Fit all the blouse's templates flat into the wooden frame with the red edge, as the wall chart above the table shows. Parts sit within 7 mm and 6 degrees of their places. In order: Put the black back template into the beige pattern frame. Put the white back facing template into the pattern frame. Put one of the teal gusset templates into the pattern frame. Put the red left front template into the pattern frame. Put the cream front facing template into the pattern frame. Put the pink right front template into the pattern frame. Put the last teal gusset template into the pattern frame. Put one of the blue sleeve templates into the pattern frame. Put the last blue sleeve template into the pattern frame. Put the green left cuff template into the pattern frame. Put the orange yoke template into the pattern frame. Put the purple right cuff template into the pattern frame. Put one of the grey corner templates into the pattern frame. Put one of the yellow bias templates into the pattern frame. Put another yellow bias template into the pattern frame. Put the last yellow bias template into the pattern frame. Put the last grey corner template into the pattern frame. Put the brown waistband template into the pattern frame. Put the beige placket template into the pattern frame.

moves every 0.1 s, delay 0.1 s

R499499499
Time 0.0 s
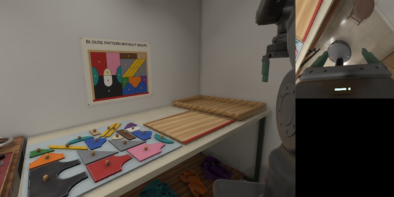C510 R622518388500600500598500480110e573414324

B501499503
B504498511
R500500500 B508496523
B513495535
B517493545
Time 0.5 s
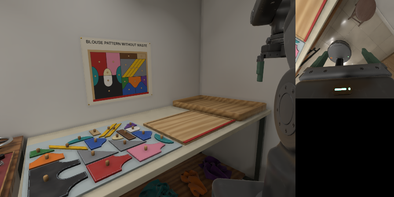C510 R617518395500600500599500486110e573414327

B520491554
B523490562
B526490569
B528489574
B529489578
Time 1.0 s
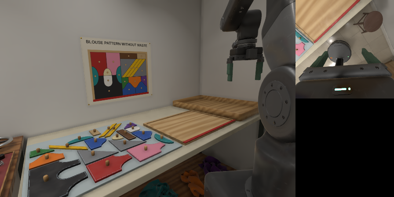C510 R595518418500600500600500510110e568414342

B529488579
B529488578
B528489576
B527490573
B525490567
